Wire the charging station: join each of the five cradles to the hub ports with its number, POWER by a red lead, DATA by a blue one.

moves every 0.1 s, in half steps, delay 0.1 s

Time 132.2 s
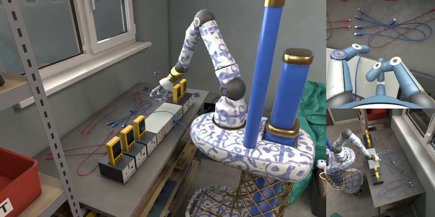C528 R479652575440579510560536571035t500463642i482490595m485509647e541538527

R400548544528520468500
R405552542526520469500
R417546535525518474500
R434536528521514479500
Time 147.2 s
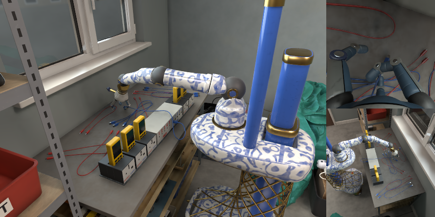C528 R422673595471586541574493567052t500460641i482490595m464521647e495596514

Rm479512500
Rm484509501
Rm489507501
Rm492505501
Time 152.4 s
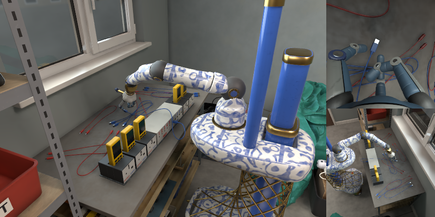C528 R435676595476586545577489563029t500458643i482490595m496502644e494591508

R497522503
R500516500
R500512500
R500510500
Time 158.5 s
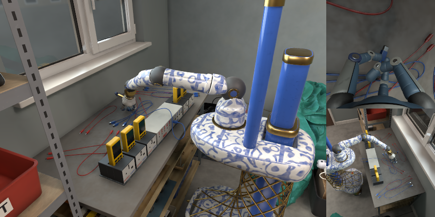C528 R434681596477586546578488562016t500494638i482490595m495520647e494594509

Rt500504501
Rt500494501m500499500
Rt500486499m500499500
Rt500484501m500499500
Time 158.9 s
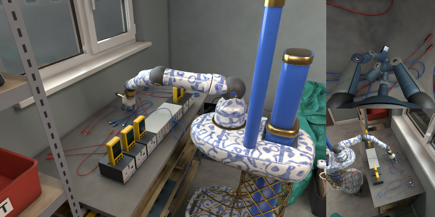C528 R434681596477586545577488562017t500492641i482490595m494520648e494594509

Rt500485500
Rt500482501
R500500500t500480501
hold
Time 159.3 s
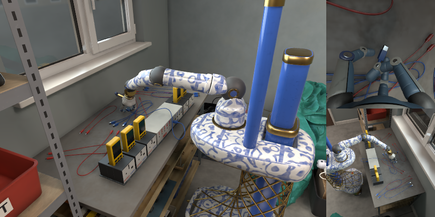C528 R434682596477586545578488562031t500470642i482490595m495520647e494594509

Rt500492501
Rt500497499
Rt500499496
hold
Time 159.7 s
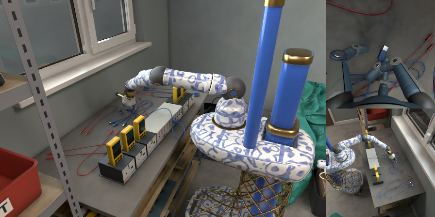C528 R434681596477586545578488562038t500460641i482490595m495520647e494594509

hold
hold
hold
R500498500
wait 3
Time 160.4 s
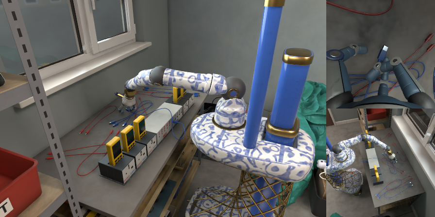C528 R434681596477586545578488562038t500460638i482490595m495520648e494594509

Rm502482496
hold
Rm502482495
Rm501494498
Rm501499500
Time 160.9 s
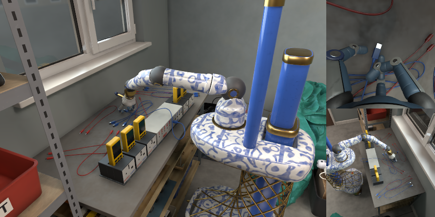C528 R434681596477586545578488562027t500460638i482490595m496501644e494594509

hold
hold
Rm500501500
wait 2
R500500500500496500500
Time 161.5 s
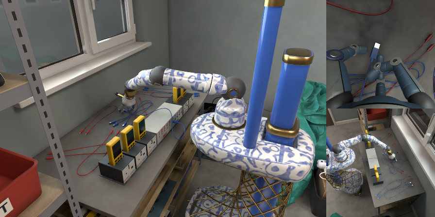C528 R434681596477586545578488562027t500460638i482490595m496502644e494594509

R500500497500490500500
R502500499500490500500
R502500499500492500500
R500500500500494500500
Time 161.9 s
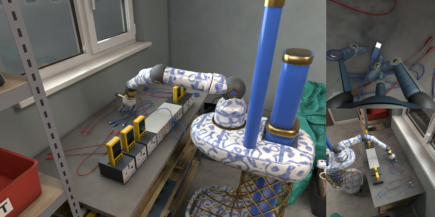C528 R434681596474586544573488567027t500460638i482490595m496502644e495592510

R502500499500496500500
R502500499500496500500
hold
hold
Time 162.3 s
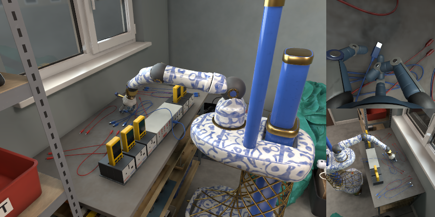C528 R434682596473586543571488569027t500460638i482490595m496502644e495591511

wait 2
Rt500516499
Rt500513505
Rt500513505
Rt500514503
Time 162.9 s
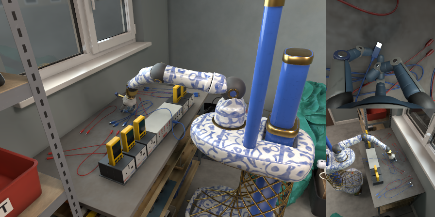C528 R434682596473586543571488569019t500473642i482490595m496502644e495591511

Rt500518499
Rt500521495m500498500
Rt500525489m501493498
Rt500525487m502485496
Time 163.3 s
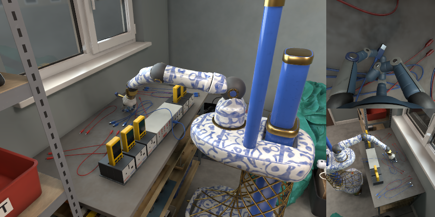C528 R434681595472586543571488569015t500487643i482490595m494512647e495591511

Rt500524486m506479492
Rt500524486m510477490
Rt500522487
hold
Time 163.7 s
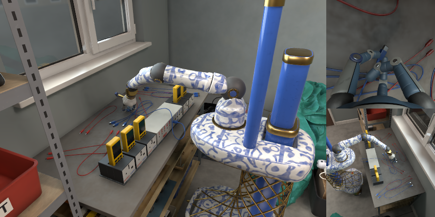C528 R434681595473586543571488569014t500493643i482490595m495516647e495591510

hold
R501482502
R501460502
R498446501
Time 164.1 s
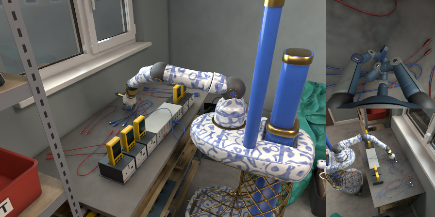C528 R435677596472586543571488569014t500493643i482490595m494517648e495588510

R500444500
R500452500
R500464500
R498482501
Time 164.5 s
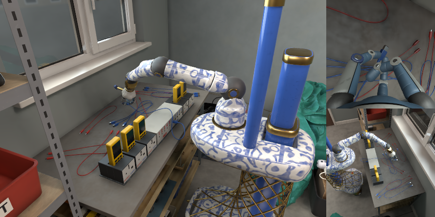C528 R435667596473586543571488569014t500493643i482490595m494517648e496582508

hold
R500498500
hold
hold
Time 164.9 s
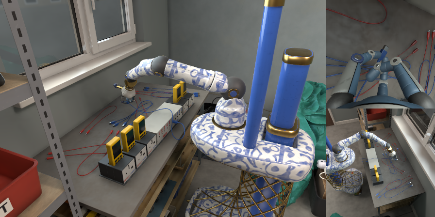C528 R434666596473586543571488569014t500493643i482490595m494517648e497582508

hold
B497498500
B488492500
B478484500
B471479500
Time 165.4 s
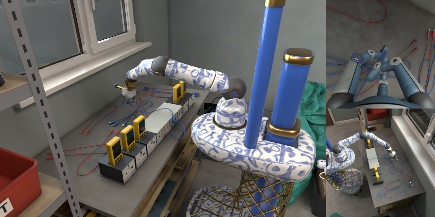C528 R438667596473586543571488569014t500493643i482490595m494517648e502582509

B471479500
B477484500
B488492500
hold
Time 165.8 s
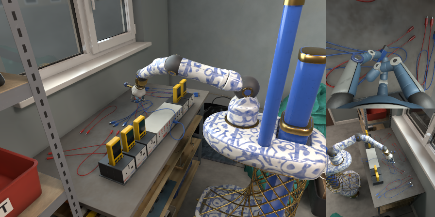C528 R452666598472586543571488569014t500493643i482490595m494517648e514582511

R497502500
hold
hold
hold
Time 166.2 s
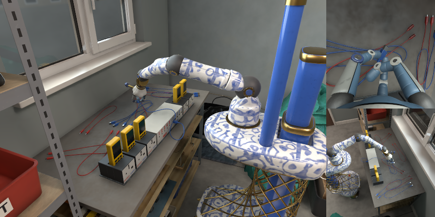C528 R452667598473586543571488569014t500493643i482490595m494517648e514582511

hold
Re505492506
Re510484515
Re511482522
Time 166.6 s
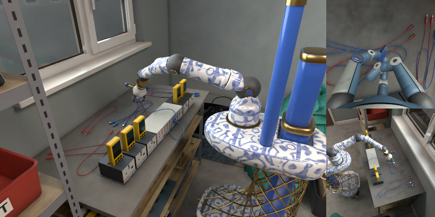C528 R452667598473586543571488569014t500493643i482490595m494517648e515580512

R502496499e514478520
R509476492e515464508
R518454484500498500500
R532426475500496497500
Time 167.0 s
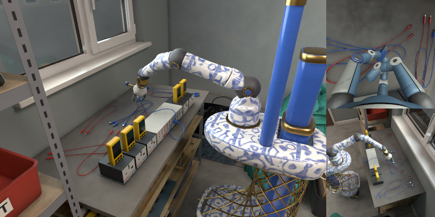C528 R454662596472586543571488569014t500493643i482490595m494517648e518572514

R542406469500496497500
R545394464500496497500
R547388462502496499500
R547388460503496497500
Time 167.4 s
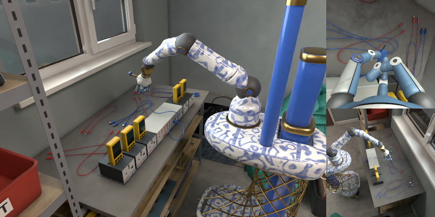C528 R463640589471585543568487572014t500493643i482490595m494517648e528552505

R547388457502496499500
R546388452503496500500
R546390450504496502500
R541394444504496502500
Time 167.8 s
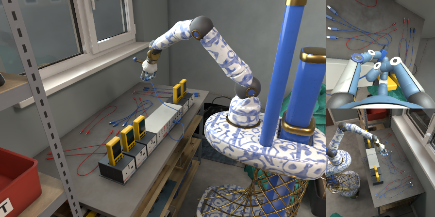C528 R474616578469584544566486574014t500493643i482490595m494517648e544536493

R537396436503496500500
R533400424504496499500
R529406414
R521414405502498499500
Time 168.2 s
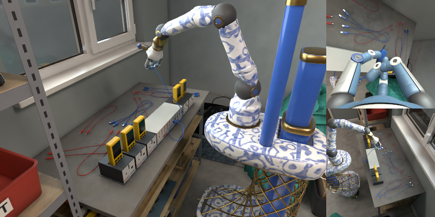C528 R481595562466582546563484576014t500493643i482490595m494517648e563526483

R518420398502496499500
R515426392503496497500
R514434390503496497500e588484578
R511440390e563494591
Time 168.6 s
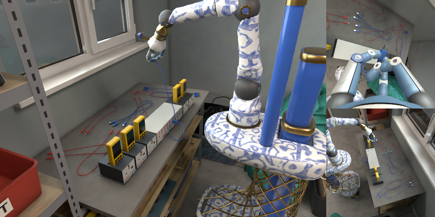C528 R483580539465582545560482578014t500493643i482490595m494517648e584520491

R512440392503498500500
R509450379503496497500
R508458377
R507466376500498497500
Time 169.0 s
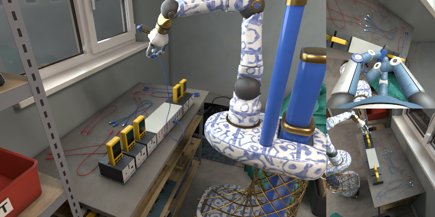C528 R485569515464581546558481579014t500493643i482490595m494517648e588520497

R507472373500496497500
R507480370502496496500
R505486371
R505490371500498497500
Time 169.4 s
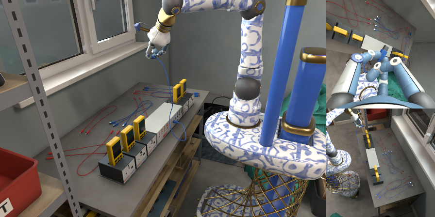C528 R486564487464581546556479580014t500493643i482490595m494517648e584520486

R504496373500496497500e482508421
R504504373500496497500e484514414
R504512373502496499500e483520412
R501532381500494497500e481526416
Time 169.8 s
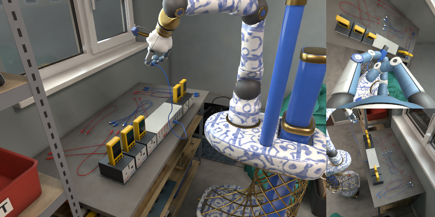C528 R487564459465581546554477581014t500493643i482490595m494517648e580523468

R497554392502494496500e480530422
R493580412502494496500
R489600435
R489614459497496497500
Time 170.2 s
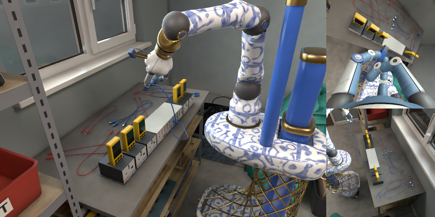C528 R486581439465582546550475583014t500493643i482490595m494517648e576530453

R488622474499494496500
R488624484499494496500
R488624492499496496500
R487624498499496496500
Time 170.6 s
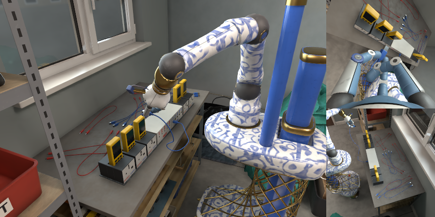C528 R483608435466583545546473584014t500493643i482490595m494517648e572536445

R487626498496496495500
R486626499496496495500
R486624502499496496500
R487624503500496497500
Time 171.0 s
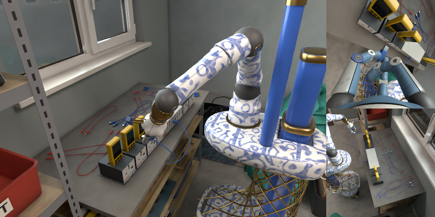C528 R480636434468584544543471585014t500493643i482490595m494517648e565545436

R489622502499496498500
R489616502499496498500
R490608503499496498500
R491586502e484554469
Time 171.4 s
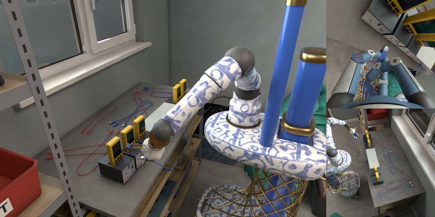C528 R477661434469584544541470586014t500493643i482490595m494517648e558559427

R491560502498496501500e494546471
R485534507
R481516511
R479504510
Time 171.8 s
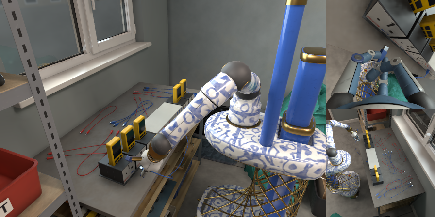C528 R474670436467584543539471587014t500493643i482490595m494517648e555566424

R484500509
hold
hold
hold
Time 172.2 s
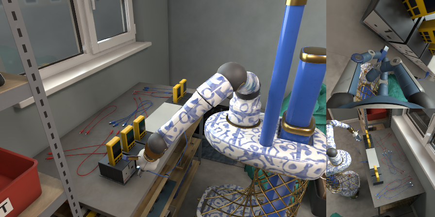C528 R472670437467584543539471587014t500493643i482490595m494517648e553567425

hold
hold
hold
hold
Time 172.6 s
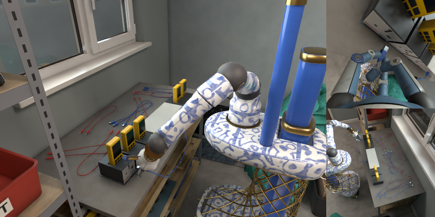C528 R472670437467584543539471587014t500493643i482490595m494517648e554567424

hold
hold
R489506502
R477510504499502498500
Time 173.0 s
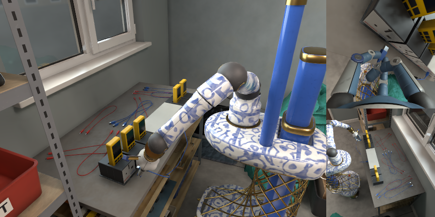C528 R471671437467584543539471587014t500493643i482490595m494517648e553567425

R480508504
R487502503
R493498504
R494498502
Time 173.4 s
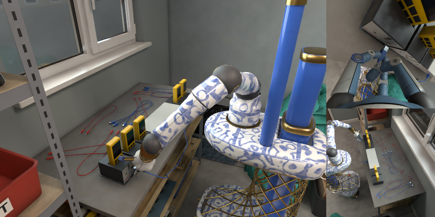C528 R468672438468585543540471587014t500493643i482490595m494517648e550569426

R497500503
hold
hold
R500498500
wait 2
R498498501
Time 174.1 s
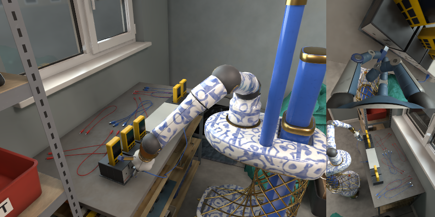C528 R467672438468585543540471587014t500493643i482490595m494517648e549569426

R496498501499500498500
R493498504
R494498505
R493500504
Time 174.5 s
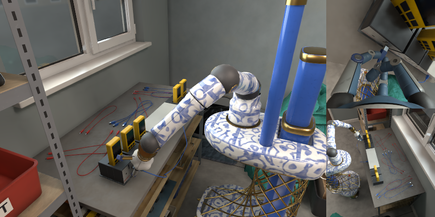C528 R466672439469585542540471587014t500493643i482490595m494517648e548569427

R494500502
hold
R498498501
hold
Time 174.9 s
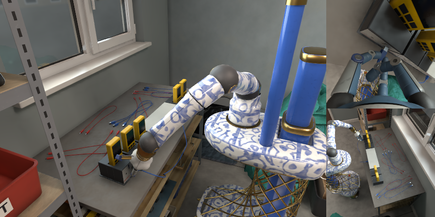C528 R465672439469585542540471587014t500494643i482490595m494517648e548569427

hold
hold
hold
R497500503503496497500
R494500505506490495500
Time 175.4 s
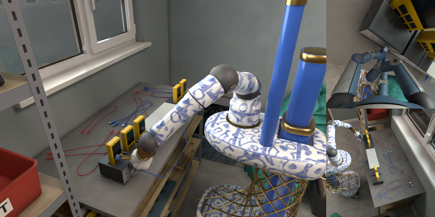C528 R465671439469585543538470587014t500494643i482490595m494517648e547569427

R492502507506488495500
R492502509506488495500
R491502508508488493500
R491502508506490495500
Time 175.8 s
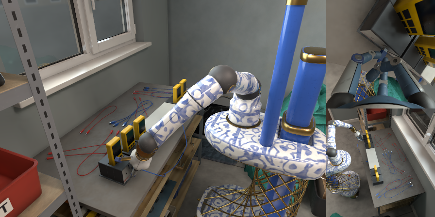C528 R464672440469584544529464589015t500494643i482490595m492517649e546570427

R491500508505492496500
R491500508505492496500
hold
hold
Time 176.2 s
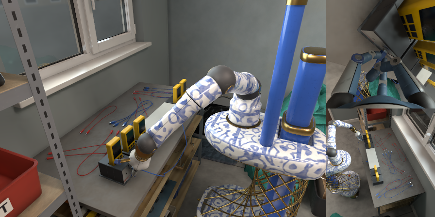C528 R464672440469584545524461589015t500494643i482490595m490517649e546570428

R495500507
hold
hold
hold
R492500509496500501500
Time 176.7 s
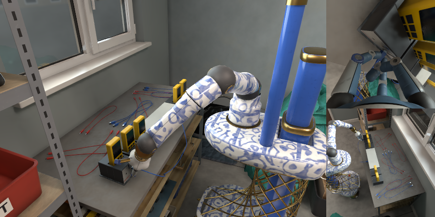C528 R464672440469584544524462589015t500494643i482490595m490516649e546570428

R489498509493498504500
R489500509494496502500
R489502509500496500500
hold
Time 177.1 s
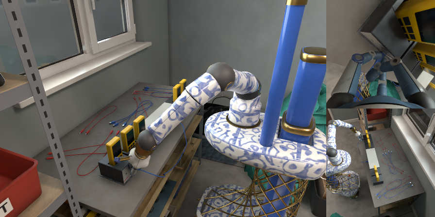C528 R463671440467585541522465591015t500495642i482490595m487516650e545568429

hold
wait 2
R492500507497500503500
R490498506494500502500
R488498508
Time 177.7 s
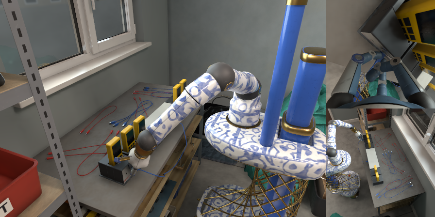C528 R462671440467586539522466592015t500495642i482490595m486516650e545567430

R488500508
hold
hold
hold
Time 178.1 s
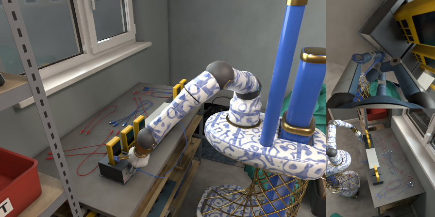C528 R462671440467586538522467592016t500495642i482490595m485515650e545567431

hold
hold
hold
R494502505495508507500
